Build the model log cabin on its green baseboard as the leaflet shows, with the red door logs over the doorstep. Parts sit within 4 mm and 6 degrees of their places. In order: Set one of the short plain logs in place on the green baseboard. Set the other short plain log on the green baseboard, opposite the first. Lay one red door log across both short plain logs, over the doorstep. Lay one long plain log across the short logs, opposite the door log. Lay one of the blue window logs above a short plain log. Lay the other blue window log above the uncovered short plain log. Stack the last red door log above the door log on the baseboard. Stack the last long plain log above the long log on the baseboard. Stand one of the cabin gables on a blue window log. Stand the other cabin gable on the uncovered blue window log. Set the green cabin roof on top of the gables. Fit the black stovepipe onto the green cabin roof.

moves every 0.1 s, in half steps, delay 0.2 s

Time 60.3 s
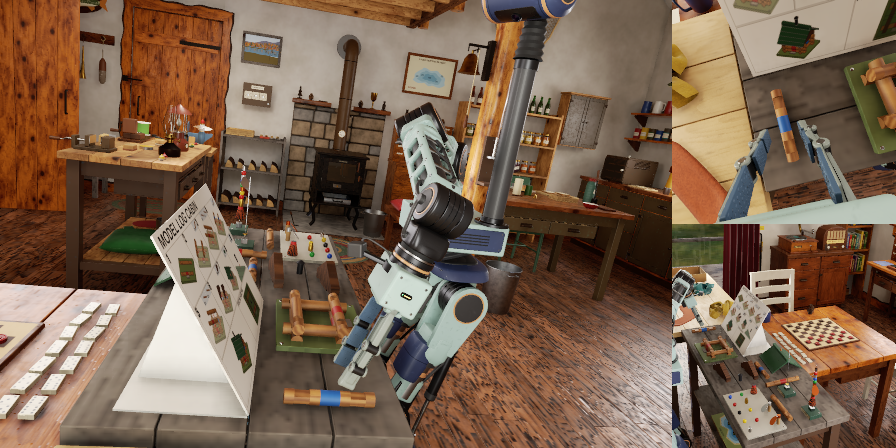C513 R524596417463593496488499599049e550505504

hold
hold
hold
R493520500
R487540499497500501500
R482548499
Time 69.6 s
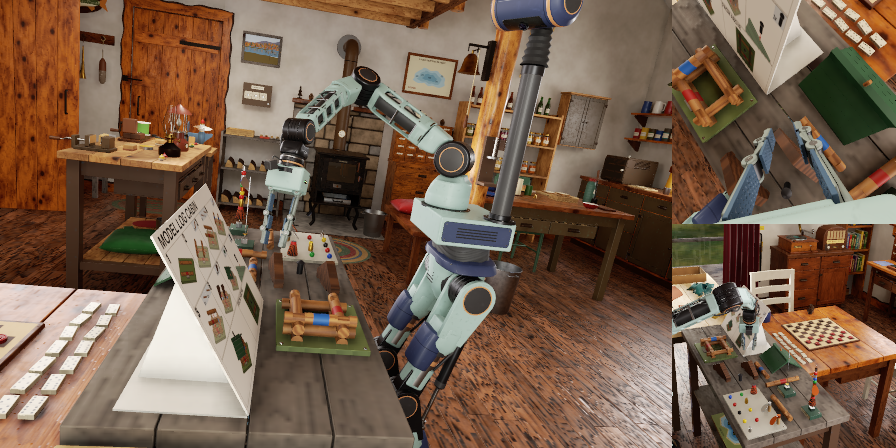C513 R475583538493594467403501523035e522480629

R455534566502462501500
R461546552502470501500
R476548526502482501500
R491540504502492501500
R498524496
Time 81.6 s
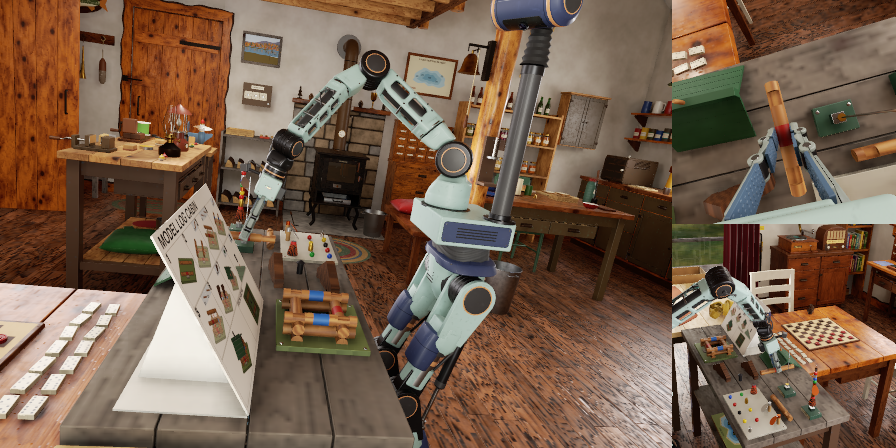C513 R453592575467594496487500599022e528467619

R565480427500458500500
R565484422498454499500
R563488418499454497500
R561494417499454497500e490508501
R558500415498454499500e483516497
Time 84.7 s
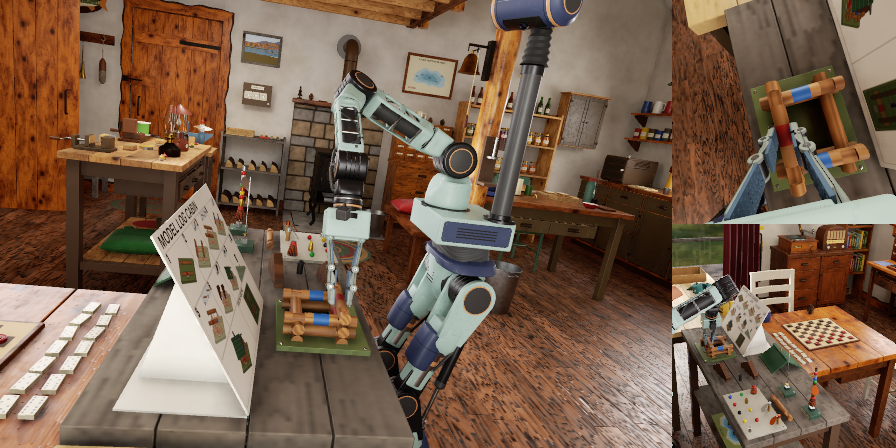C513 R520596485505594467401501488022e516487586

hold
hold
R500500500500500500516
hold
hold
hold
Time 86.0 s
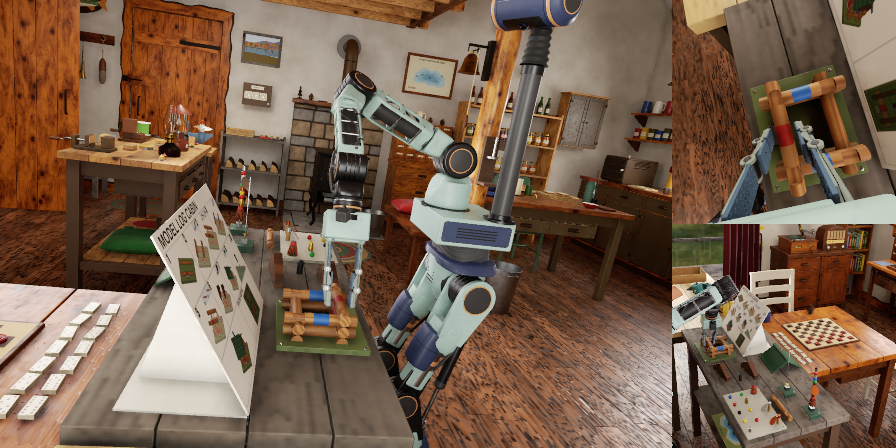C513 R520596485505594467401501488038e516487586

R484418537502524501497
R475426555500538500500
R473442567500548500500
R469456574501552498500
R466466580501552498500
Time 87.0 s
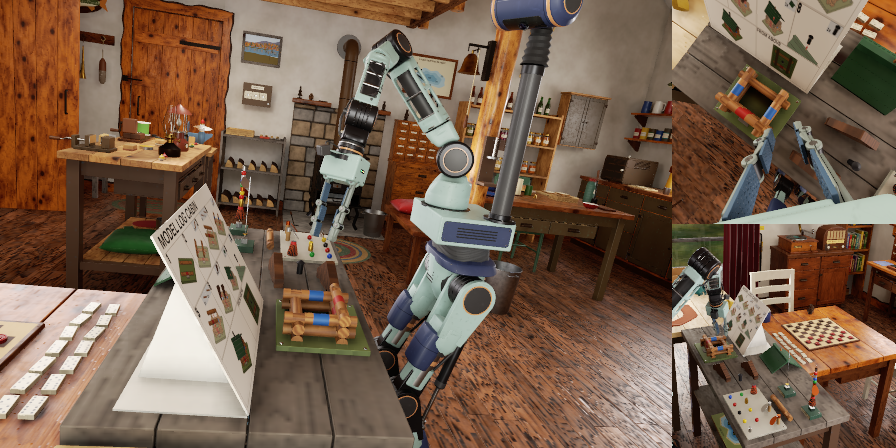C513 R506567517481594473419500558035e539454607

R465492589503554499500e552468507
R468494588502554501500e546474501
R468496588502552501500
R467498590502554501500
R465498589502554501500
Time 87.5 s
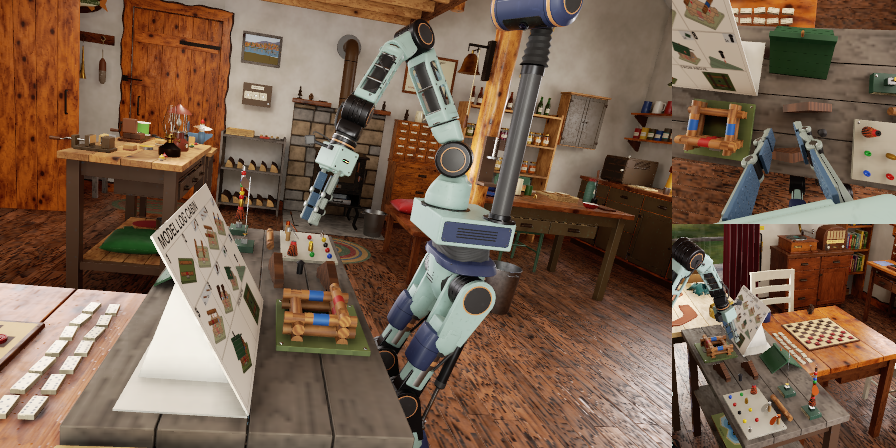C513 R498565539471594484453500588035e553444610

R466500587502552501500
R468502588500554500500
R468502588500554500500e499500506
R466502587502552501500e491504508
R466504587503552499500e487508506
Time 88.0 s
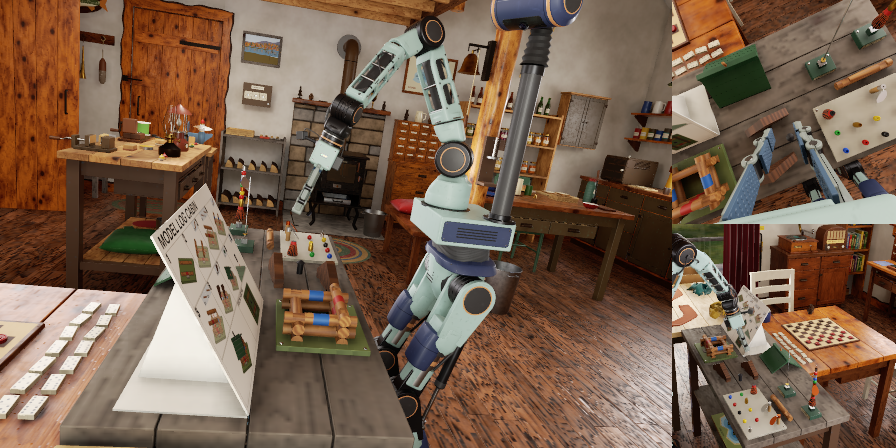C513 R488565566467595502508501600035e560441609

R467504585503552499500e484510507
R467504585502552501500e479512509
R464506588502554501500e475514511
R463508585502552501500e468518512
R465514581502552501500e463522513
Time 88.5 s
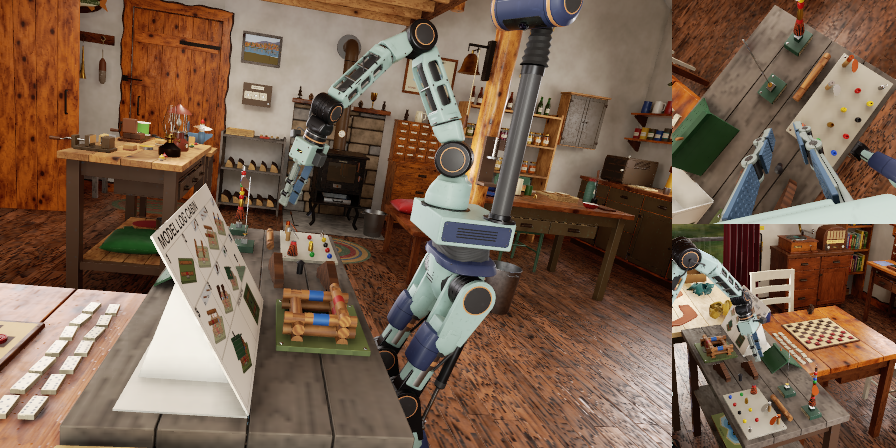C513 R478566590473595518555500583035e556443612

R466526580502554501500e455530514
R469540574502552501500
R473554567502552501500
R479566557501550503500
R486578549501544503500
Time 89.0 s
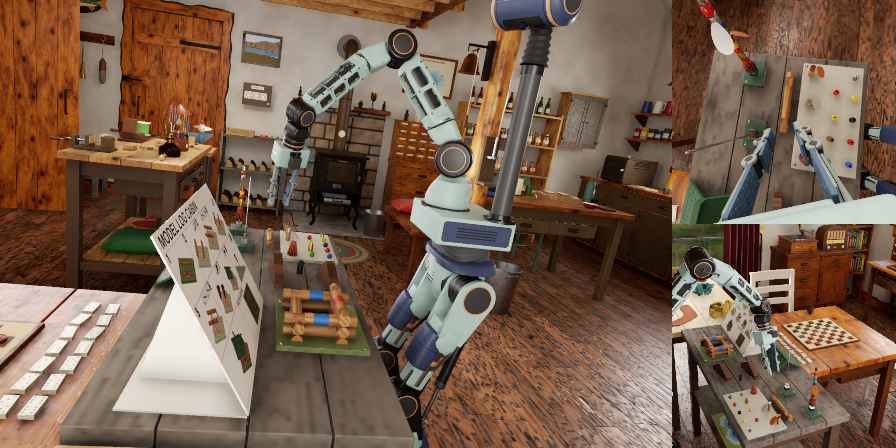C513 R468574613486595529589499545035e544451616

R490582542502536501500
R492568530500520500500e461544512
R496548519499508502500e477530512
R499522509
R499506502
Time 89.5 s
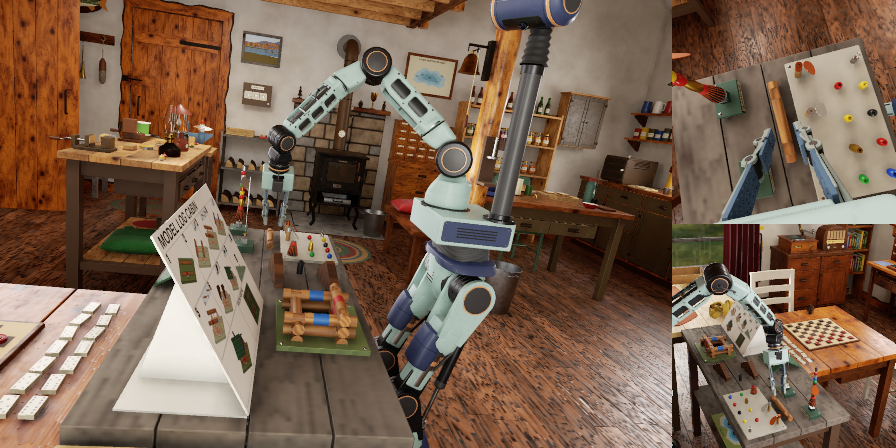C513 R465594624496595532599499514035e529465619

hold
hold
hold
R494512506
R490526513500498500500
R491538516
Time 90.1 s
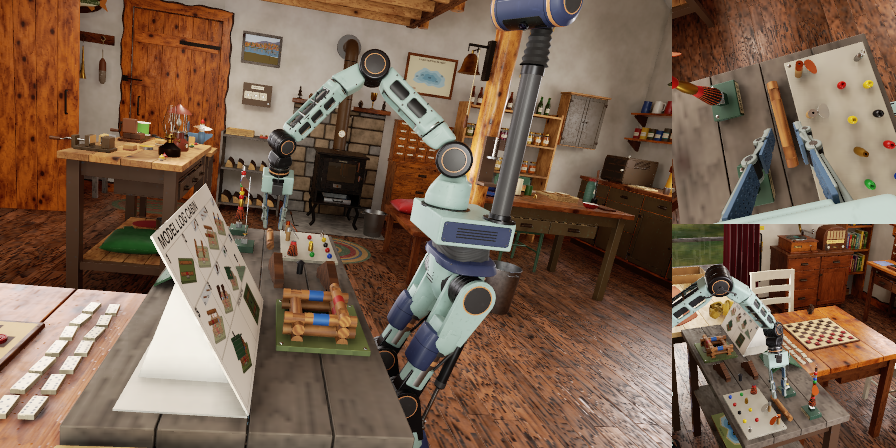C513 R465596625495595532599500514035e528467619

R494542515
R495538513
R498532511
R500520504
R500512504
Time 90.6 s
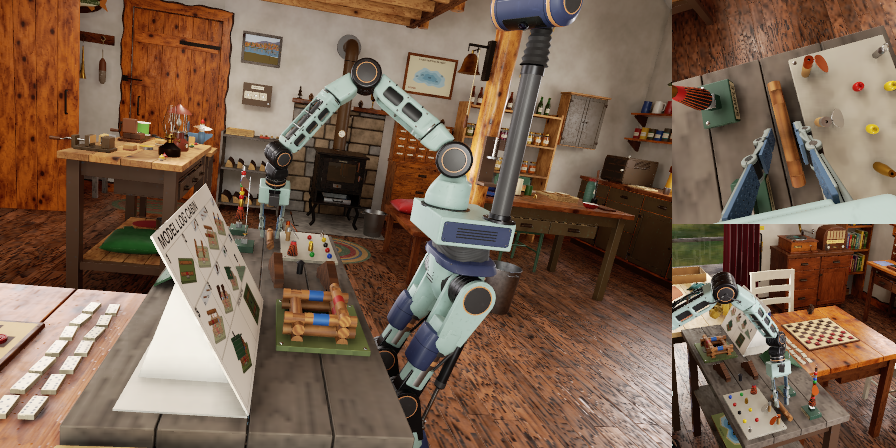C513 R463606629496595532599500515035e524473620

R501506503
hold
R500500500
R500500500500500500465
R500500500
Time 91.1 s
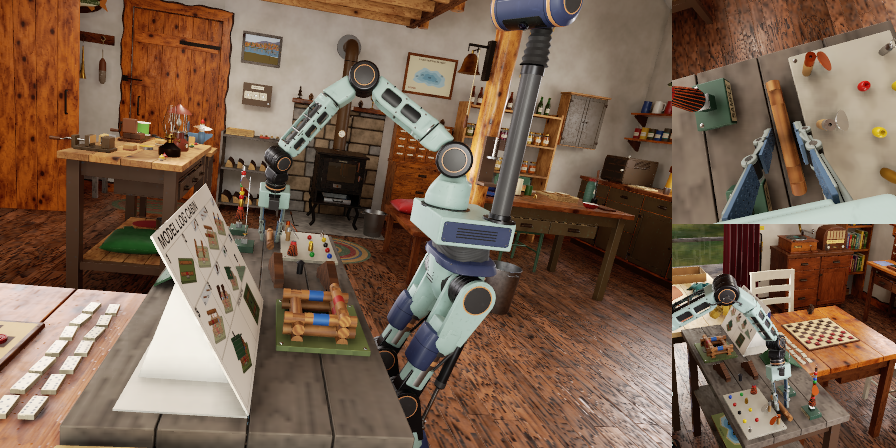C513 R463609630495595532599500515035e522475620

hold
hold
hold
hold
hold
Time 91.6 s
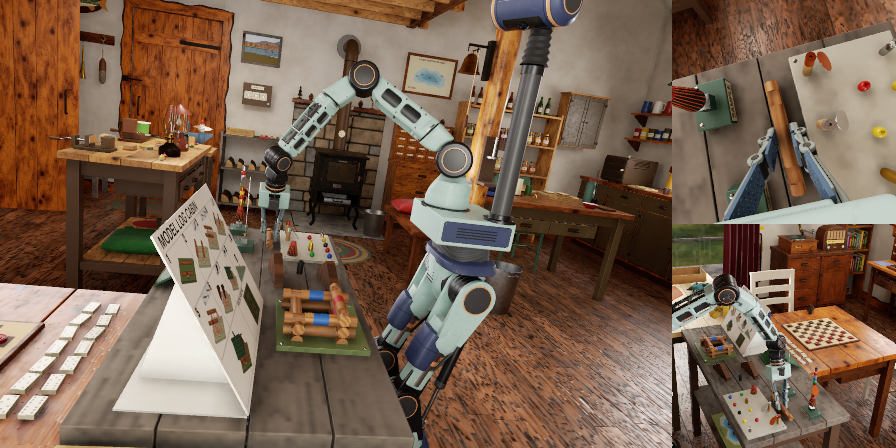C513 R463609630495595532599500515022e522475620

hold
R500476500e511486509
R501448498500498500500
R505424487500492500500
R511416469500482500500
R515426449500468500500
R520446433501454498500e542452487
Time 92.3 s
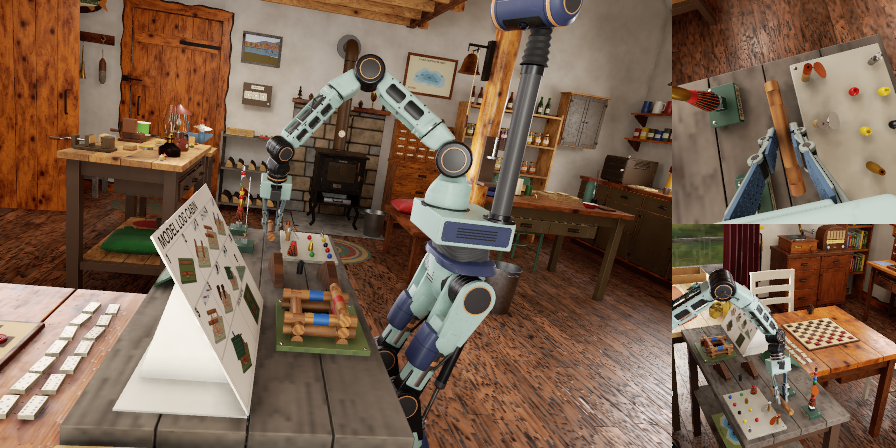C513 R463599629494595532598500518022e527469621

R520462424501448498500
R520472421500448500500
R522480418498448499500
R522486418498446499500
R519492419500446500500e517484491
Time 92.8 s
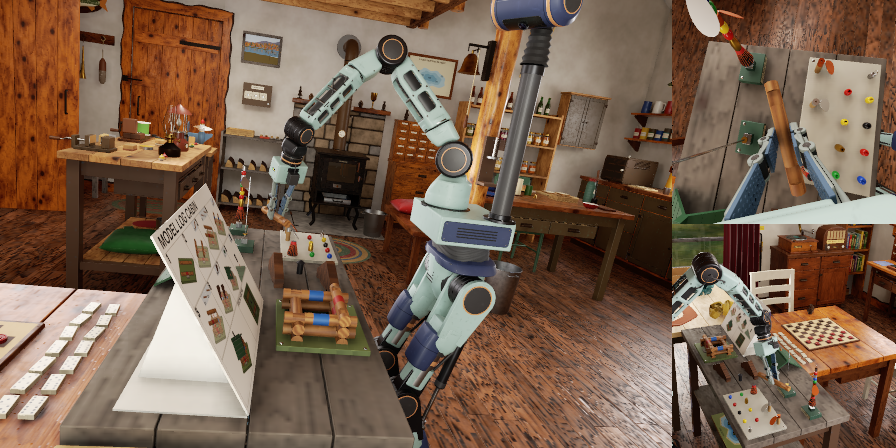C513 R468584610481594527583501556022e539455616

R517494418500448500500e511490493
R515498417499448497500
R516500415499446497500
R515502414500448500500
R514504416499448502500
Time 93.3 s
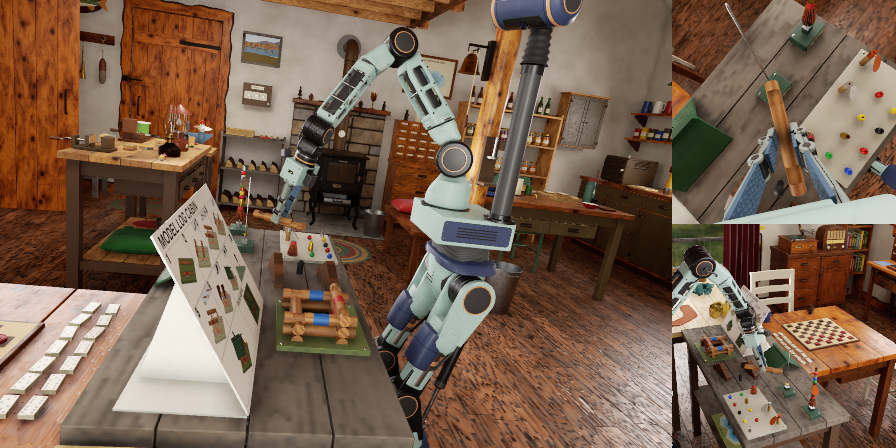C513 R474581587470594515544500590022e544451612

R512506415498446499500e488510500
R514508416498448499500e482516503
R512508415498446499500
R513508413500446500500
R514506416500448500500
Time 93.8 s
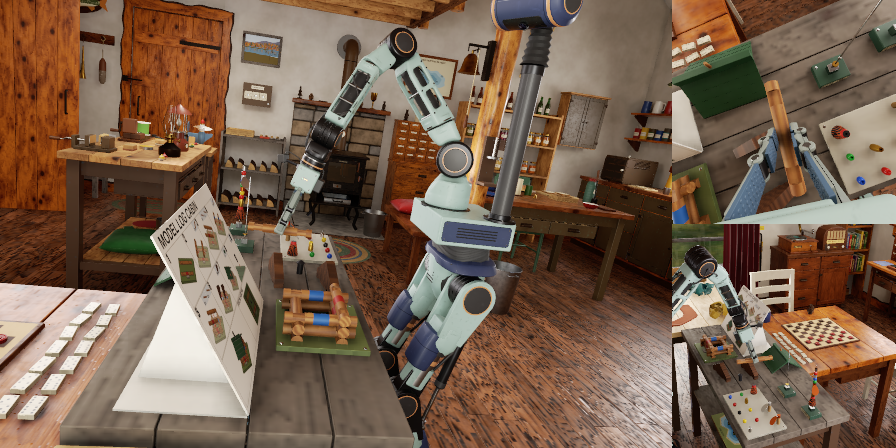C513 R478583563467594498495500600022e542452610

R514506416498448499500
R516506415498446499500e464534507
R517504413497446501500e461538508
R518502416497446501500e461542503
R521500415500446500500e462546499
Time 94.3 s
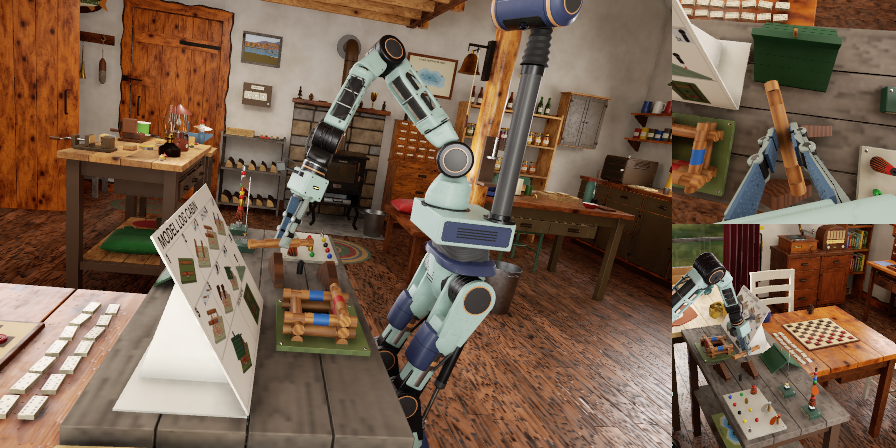C513 R482584539472594482446500584022e533459610

R521500415500446500500
R522500413498446499500
R523500416498446499500
R522500418499446502500
R523500416499446502500e465562468
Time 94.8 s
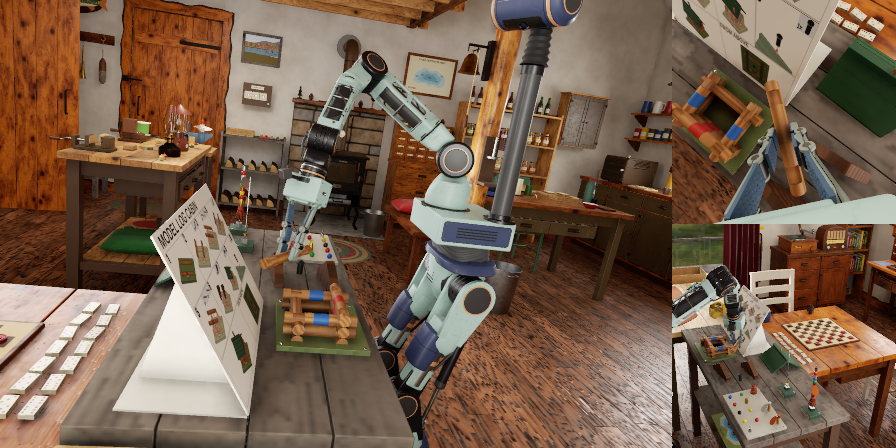C513 R488585516485594471411500547022e522473608

R525500415498448499500e467566458
R525506415498454499500e475560447
R524510417499462502500e484552435
R520516433499476502500
R513520457497490501500
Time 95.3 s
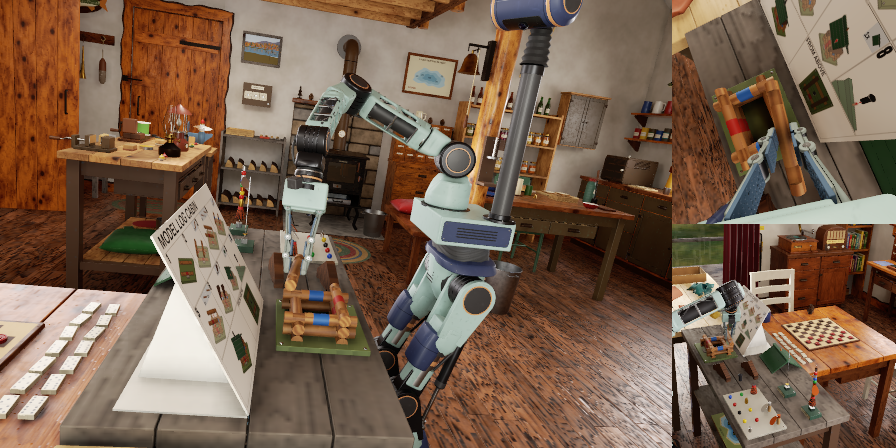C513 R495585493501594467400501499022e513489597

R505514482
hold
hold
hold
hold
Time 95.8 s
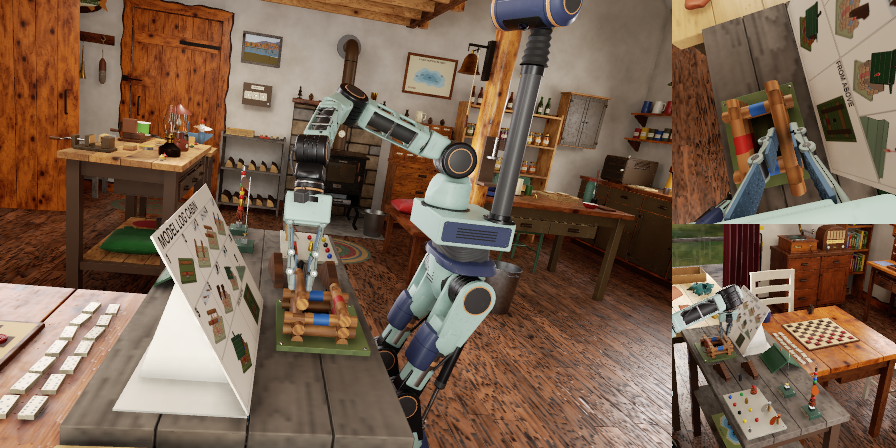C513 R498589482504594467401500488022e512496589

R498512499502500501500
R497526498503500499500
R498530499
R499526502
R499518502
R500512500
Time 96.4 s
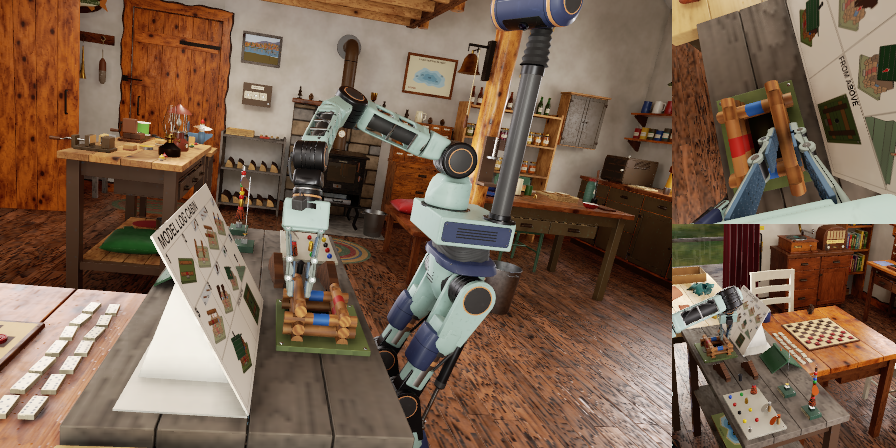C513 R498593482505595468401501488022e512498587

R500506500
hold
hold
R500500500500500500516
hold
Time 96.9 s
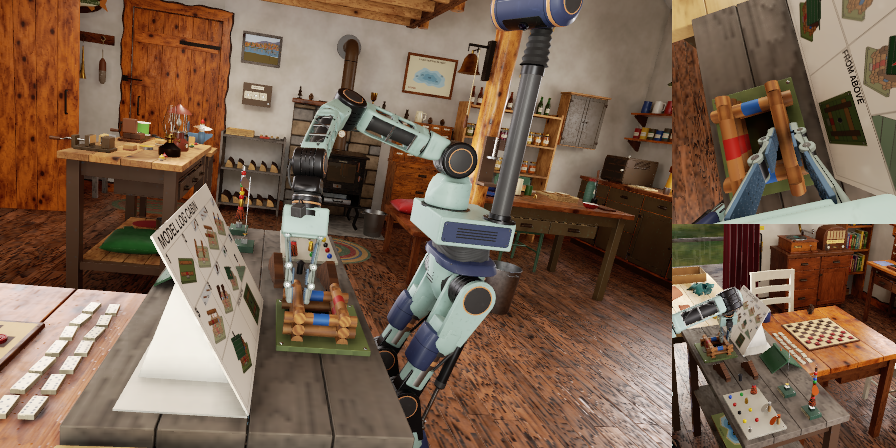C513 R498596482504594467401500488022e512499587

hold
hold
hold
hold
R500478500
R501456505
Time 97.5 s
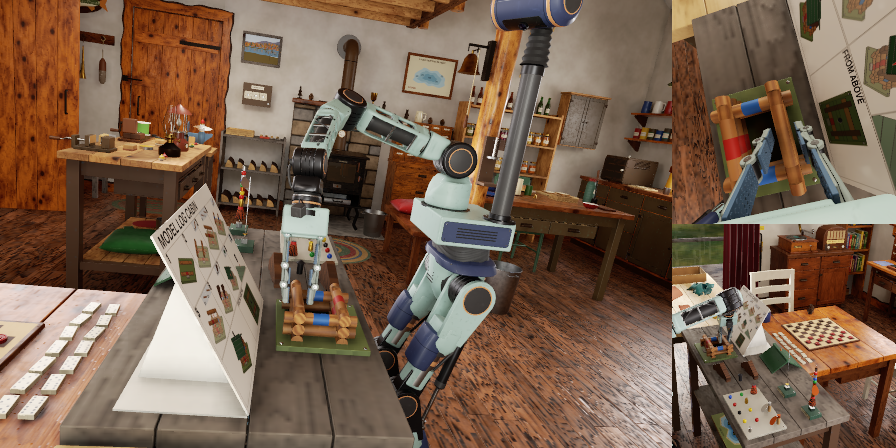C513 R498596482504594467401500488038e512499587

R505446524502498501500e504472530
R510450547502496501511e504466549
R515460571500494500500e507462568
R518474589501494498500e509464581
R519484599503494499500e512470588
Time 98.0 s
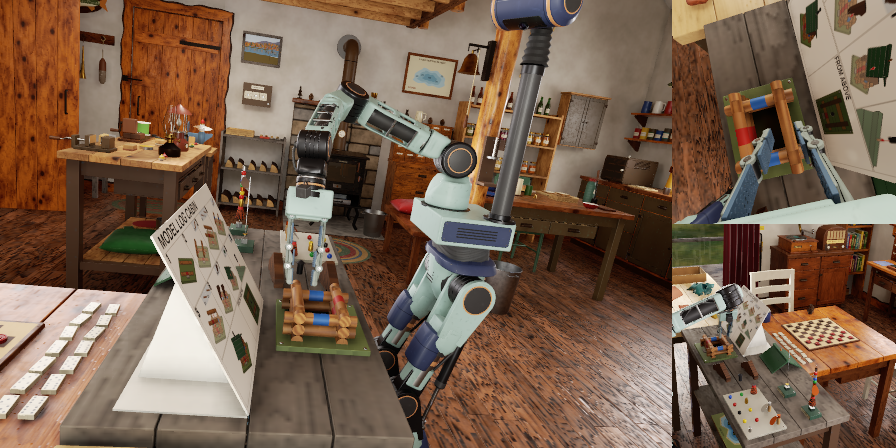C513 R499586487504595468401500487041e513492593

R519490599503492499500
R522492598503492499500
R522492598503492499500
R521492600504494498500e529484586
R518492600504494498500e532490585
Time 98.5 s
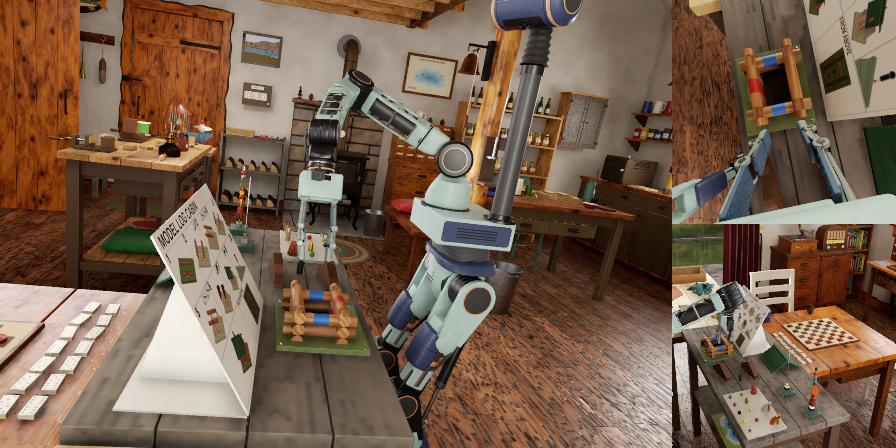C513 R504581513505595469402499481049e517483617

R521494600503492499500e538490586
R521496595503492499500e541494581
R520508585503494499500
R517520567501496498500
R511530536501496498500
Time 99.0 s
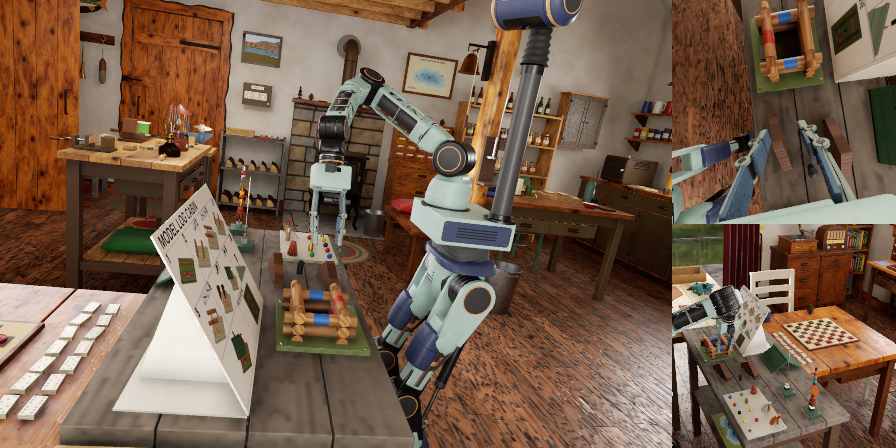C513 R510579541507595471403499474049e528479640

R507534511
R503522499
hold
hold
hold
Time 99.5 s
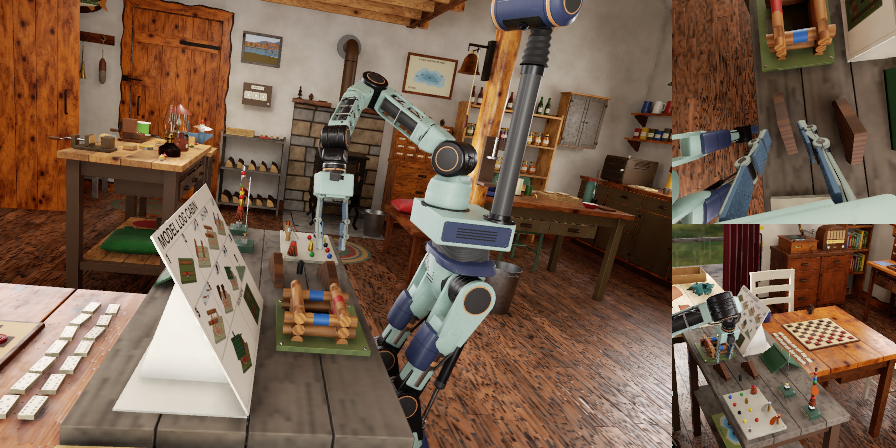C513 R512585550508596472404500472049e530481647

hold
hold
R501516494
R502532488
R502544485
R502546488e476522482
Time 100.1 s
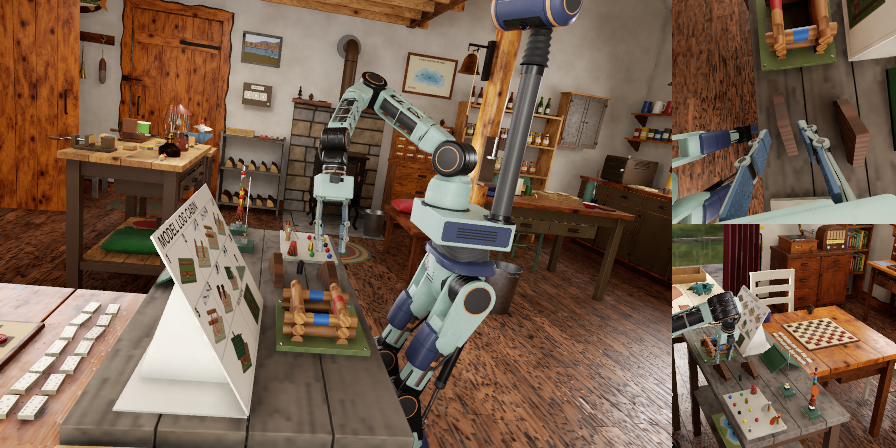C513 R513588549508596472404500472049e530481646

R502540488e479520484
R502532489e484514484
R501524494e490510490
R502516497e494506494
R501506498500502500500e498502496
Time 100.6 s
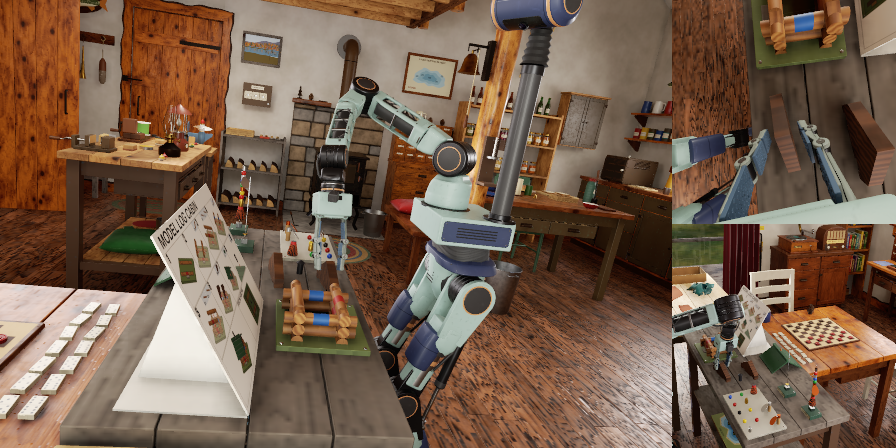C513 R513598546508596472404500472049e524486641

hold
R500500500
R500500500500500500460
R500500500500500500460
R500500500500500500460
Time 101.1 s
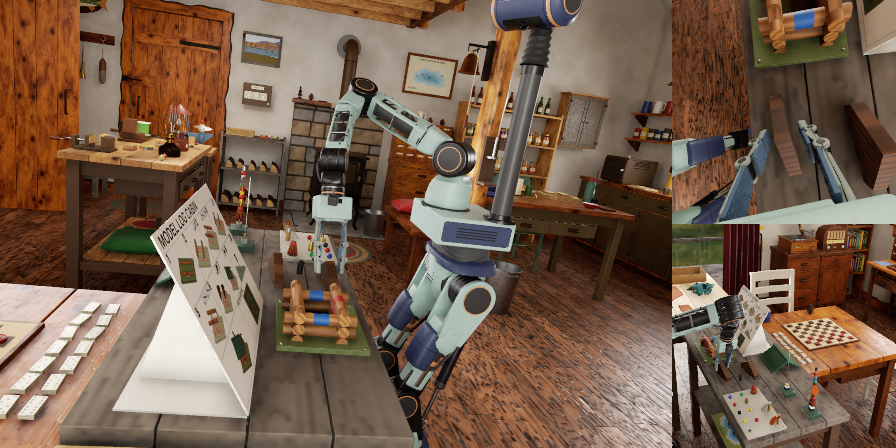C513 R513600546508596472404500472049e523487640

R500500500500500500463
hold
hold
hold
hold
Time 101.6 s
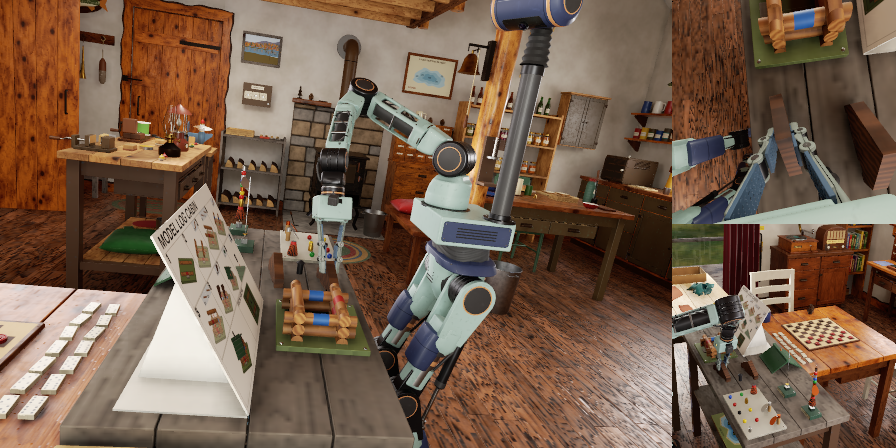C513 R514600546508596472404500473022e523487640

R500476500
R500452496500506500500
R497442485500526500500
R496444470500544500500e525438473
R496450459500552500500e522434453
R495456453502554501500e521432439
